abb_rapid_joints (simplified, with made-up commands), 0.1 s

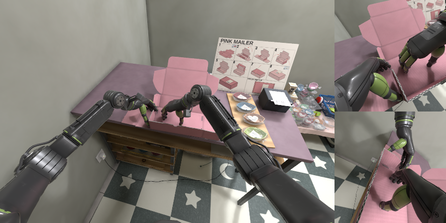R joints 50 4 -35 59 54 -73 -42, 567 2 819, 2 0 -100, 36 93 1, 72, tips 19 4 125, 21 94 125, 4 90 126, -13 95 121, -28 95 107. L joints 47 28 -45 75 62 -55 20, 581 108 830, -11 -43 -90, -97 24 0, 88, tips 19 6 124, 21 -97 125, 4 -98 126, -12 -98 121, -28 -97 106. Torso joints 394. Base. Head 3 46. Camera 77 6 1368, 71 3 -71, 5 -100 0
T_ROB_R: MoveAbsJ [50.4,3.9,-35.1,59.0,53.7,-72.9,-42.3], v10, fine, tool0;
T_ROB_R: g_MoveTo 72.4;
T_ROB_R: Set_thumb [18.7,4.4,124.6];
T_ROB_R: Set_index [21.3,93.9,125.5];
T_ROB_R: Set_middle [4.5,89.8,125.8];
T_ROB_R: Set_ring [-12.6,94.8,121.3];
T_ROB_R: Set_little [-27.8,95.3,106.5];
T_ROB_L: MoveAbsJ [46.8,28.2,-45.1,74.8,62.3,-55.3,20.4], v10, fine, tool0;
T_ROB_L: g_MoveTo 88.1;
T_ROB_L: Set_thumb [19.1,5.9,124.5];
T_ROB_L: Set_index [20.6,-96.7,125.5];
T_ROB_L: Set_middle [3.7,-97.8,125.6];
T_ROB_L: Set_ring [-12.2,-97.5,121.5];
T_ROB_L: Set_little [-27.9,-96.7,106.3];
Set_torso [393.9];
Set_base [0.0,0.0,0.0];
Set_head [2.9,45.8];

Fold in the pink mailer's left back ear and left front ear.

T_ROB_R: MoveAbsJ [50.2,3.8,-35.2,59.1,53.5,-72.7,-42.2], v30, fine, tool0;
T_ROB_R: g_MoveTo 75.2;
T_ROB_R: Set_thumb [16.7,2.2,124.6];
T_ROB_R: Set_index [21.3,93.8,125.5];
T_ROB_R: Set_middle [4.4,93.5,126.1];
T_ROB_R: Set_ring [-12.6,94.6,121.3];
T_ROB_L: MoveAbsJ [46.5,28.4,-45.0,75.5,61.6,-55.2,21.5], v30, fine, tool0;
T_ROB_L: g_MoveTo 84.7;
T_ROB_L: Set_thumb [26.8,3.0,124.5];
T_ROB_L: Set_index [20.5,-96.3,125.1];
T_ROB_L: Set_middle [3.8,-98.2,125.6];
T_ROB_L: Set_ring [-12.3,-97.1,121.5];
T_ROB_L: Set_little [-28.1,-98.4,106.0];
Set_base [0.0,-0.1,0.0];
